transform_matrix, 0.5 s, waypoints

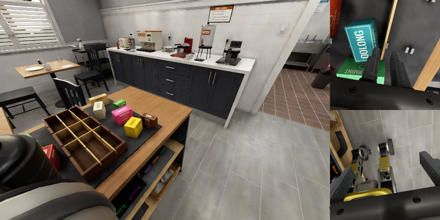R 291 -179 266, 0 0 -100, 0 -100 0, 110. L -77 758 120, 1 0 -100, 2 100 0, 19. Base. Head 35 35. Camera 111 51 473, 66 47 -58, 58 -81 0
right matrix: 1.000 0.000 0.000 0.291 0.000 -1.000 0.003 -0.179 0.000 -0.003 -1.000 0.266; gripper: 0.110
left matrix: -1.000 0.018 0.005 -0.077 0.018 1.000 -0.003 0.758 -0.005 -0.003 -1.000 0.120; gripper: 0.019
base: 0.000 0.000 0.000
head: 0.618 0.619

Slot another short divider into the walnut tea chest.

right matrix: 1.000 0.000 0.000 0.291 0.000 -1.000 0.002 -0.179 0.000 -0.002 -1.000 0.266
left matrix: -1.000 0.019 0.001 -0.125 0.019 1.000 -0.001 0.768 -0.001 -0.001 -1.000 0.118
